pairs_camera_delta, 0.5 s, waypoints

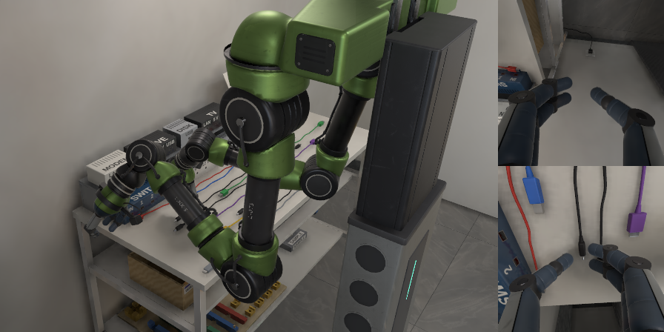R -210 116 1603, -8 88 46, 81 33 -49, 19, tips 0 -19 145, 12 18 147, -12 18 147. L -353 150 1270, -38 64 67, -58 41 -71, 24, tips 0 21 145, 12 -20 147, -12 -20 147. Base. Camera 1764, 3 -86 -51

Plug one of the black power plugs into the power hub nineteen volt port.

R: position x=-3 y=+32 z=+16 rotation rx=-0.1 ry=-0.1 rz=+0.1 grip=+1 thumb thumb_x=+0 thumb_y=+0 thumb_z=+0 index index_x=+0 index_y=+1 index_z=+0 middle middle_x=+0 middle_y=+1 middle_z=+0 | L: position x=+0 y=+0 z=+0 grip=-1 thumb thumb_x=+0 thumb_y=+0 thumb_z=+0 index index_x=+0 index_y=+0 index_z=+0 middle middle_x=+0 middle_y=+0 middle_z=+0
